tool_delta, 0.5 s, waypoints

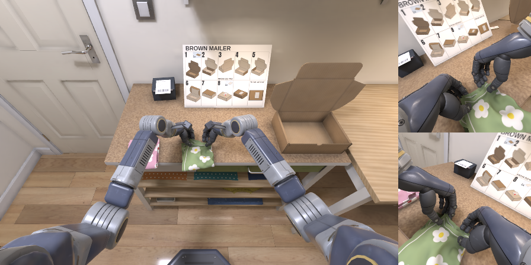R 31 644 466, -34 93 -15, -25 7 97, 14, tips 15 33 124, 21 61 125, 4 61 125, -13 61 122, -28 63 109. L -36 645 466, 34 93 -16, -25 -7 -97, 11, tips 15 -33 124, 21 -59 125, 4 -61 125, -12 -61 121, -28 -62 109. Base. Head 0 51. Camera 1479, 0 78 63, 100 0 0

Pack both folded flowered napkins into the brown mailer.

R497524475465490487516t500492500i500509500m500507500r500509500l500509500 L496476476536491513519t500510500i500490500m500492500r500490500l500490500 B500500500 E500499
